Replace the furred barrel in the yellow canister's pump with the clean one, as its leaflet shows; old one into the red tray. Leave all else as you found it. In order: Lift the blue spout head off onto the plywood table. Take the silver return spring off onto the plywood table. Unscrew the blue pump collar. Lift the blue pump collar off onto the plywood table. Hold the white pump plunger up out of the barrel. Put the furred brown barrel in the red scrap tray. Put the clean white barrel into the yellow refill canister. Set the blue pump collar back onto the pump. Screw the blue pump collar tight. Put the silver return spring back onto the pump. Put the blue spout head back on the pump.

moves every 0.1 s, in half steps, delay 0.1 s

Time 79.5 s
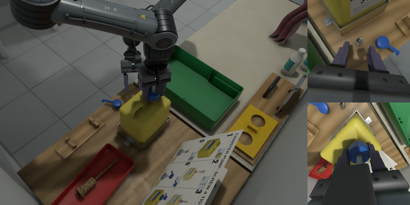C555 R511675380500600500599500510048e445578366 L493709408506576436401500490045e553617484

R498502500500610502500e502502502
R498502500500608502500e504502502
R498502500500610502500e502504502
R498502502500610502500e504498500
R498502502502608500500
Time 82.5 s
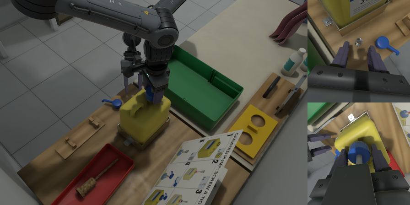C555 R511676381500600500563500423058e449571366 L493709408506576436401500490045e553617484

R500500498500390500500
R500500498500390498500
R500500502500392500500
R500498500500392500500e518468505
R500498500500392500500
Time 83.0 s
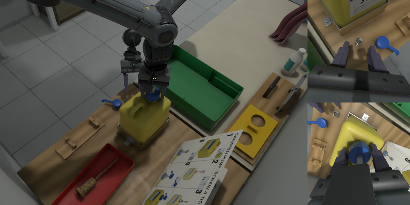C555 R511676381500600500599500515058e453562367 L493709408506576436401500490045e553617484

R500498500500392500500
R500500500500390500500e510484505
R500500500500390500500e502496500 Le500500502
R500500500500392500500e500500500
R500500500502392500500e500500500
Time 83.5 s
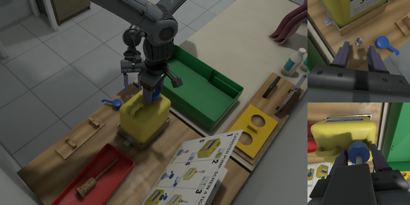C555 R511675381500600500546500589058e456559368 L493709408506576436401500490045e553617484

R500500498502392500500e498500500
R500500498500390500500e498500500 Le500498496
R500500500500390500500e498502500 Le500496496
R500500500500392498500e500500498
R500502500500392500500e502496500 Le500500500
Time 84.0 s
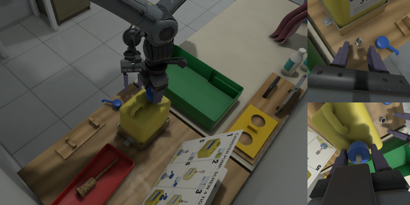C555 R512675380500600500438500579058e455559368 L493709408507576436401500490045e553617484

R500500500500390500500e502498502
R502500500500398500500
R500500500500438500500
R500498500500478500500
hold
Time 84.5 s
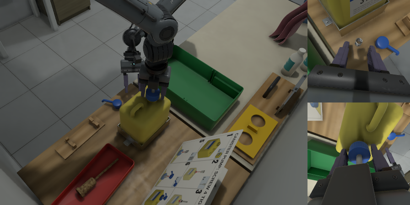C555 R511676380500600500401500510058e457556369 L493709408506576436401500490045e553616484

R500500500500502500460
R500500500500502500460
R500500500500500500460
R500500500500500500460
R500500500500500500490
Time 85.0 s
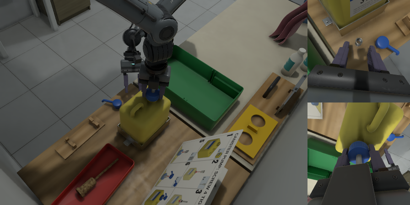C555 R511676380500600500401500510048e457556369 L493709408506576436401500490045e553616484

R500500500500500500490
R500500500500508500490
R500500500500546500500
R500500500500588500500
R500500500500606500500
R500500500500608500500
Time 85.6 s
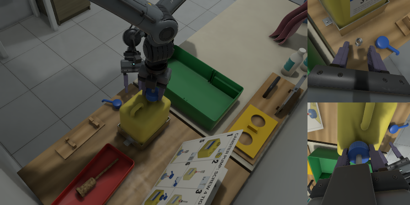C555 R511676380500600500415500553048e454561367 L493709408506576436401500490045e553616484

R500500500500608500500
R500500500500608500500
R500500500500610500500
R500500500500610500500
R500500500500608500500
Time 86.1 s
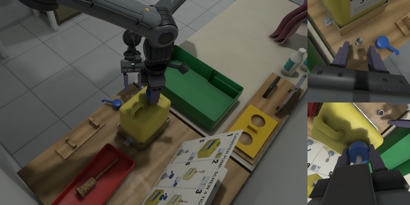C555 R511676380500600500502500600048e449570366 L493709408506576436401500490045e553616484

R500500500500608500500
R500500500500610500500
R500500500500610500500
R500500500500610500500e494520502
R500500500500608500500
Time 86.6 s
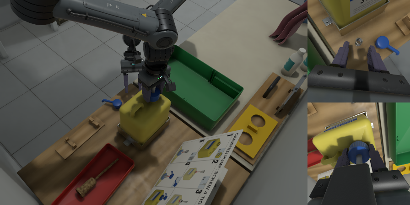C555 R511676380500600500587500549048e446577367 L493709408506576436401500490045e553616484

R500500500500608500500e498512502
R500500500500610500500e502506502
R500500500500610500500e502498500
R500500500500608500500e502500500
R500500500500608500500e502500500
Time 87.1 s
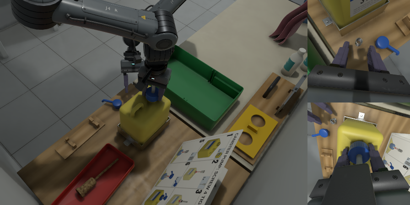C555 R511676380500600500586500449048e445579367 L493709408506576436401500490045e553617484

R500500500500610500500e500500500
R500500500500610500500e500506502
R500500500500608500500e498500500
R500500500502608500500e500500500
R500500500502610500500e500500500
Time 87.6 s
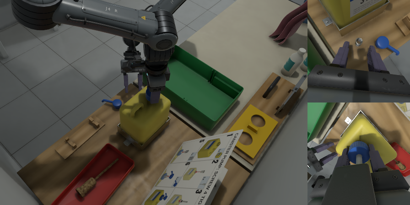C555 R511676380500600500500500400048e445580367 L493709408506576436401500490045e553616484

R500500500500610500500
R500500500500602500500
R500500500500564500500
hold
hold
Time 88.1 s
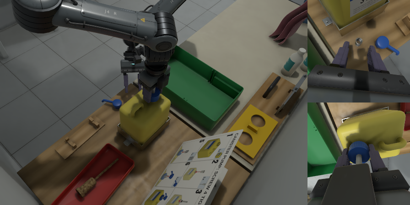C555 R511676380500600500428500430048e444583368 L493709408506576436401500490045e553616484

hold
R500500500500500500510 L500506494
Re502492498 L501516488
L502526478
L502532472
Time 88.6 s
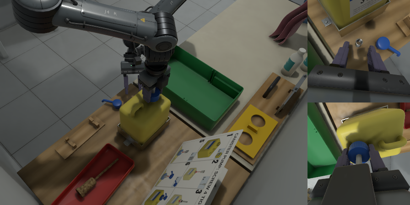C555 R511676380500600500428500430058e445582367 L493711406506576436401500490045e550618483

L502530472
R500500500502492500500 L502526478
R500500500502454500500 L503518486
R500498500500414500500 L503510492500500500460
R500498500500394500500 L500504496500500500460
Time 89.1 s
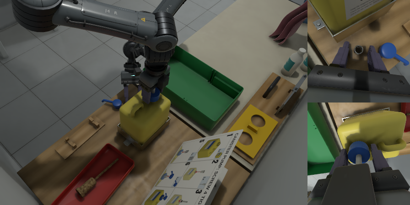C555 R511676380500600501447500415058e445580367 L494718400507576436401500490045e545620481

R500500500500390500500e510474497 L498500500500500500460
R500502500500390498500
R500500500500392498500 L500500500500500500463
R500498500500392500500e516470499
R500498500500392500500 L500500500
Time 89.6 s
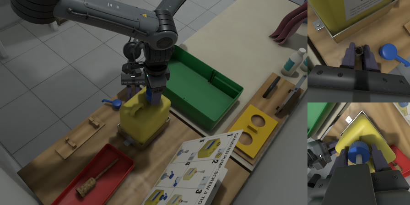C555 R511676380500600500546500411058e448573366 L494718400507576436401500490021e544620481

R500500500500392500500
R498500500500390500500e516470501
R500500500500390500500
R502500500500392500500
R500500502500392500500
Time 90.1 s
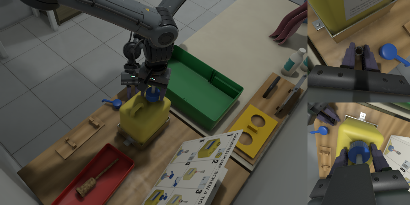C555 R511676380500600500600500495058e452565367 L494718400507576436401500490020e545620481

R500498500500392498500e516464505
R500500498500390498500
R500500500500390500500e512482505
R500500502500392500500e504498500
R500500502500392500500e500498500 Le504502500
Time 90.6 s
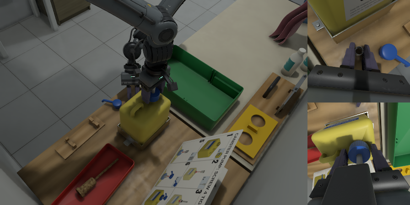C555 R511676381500600500555500584058e455559368 L494718400507576436401500490020e545620481

R500498498500392500500e502498500
R500500498500390500500e502500500
R500500500500390500500e498502500
R500500500500392500500e500500500
R500500500500392500500e502496502
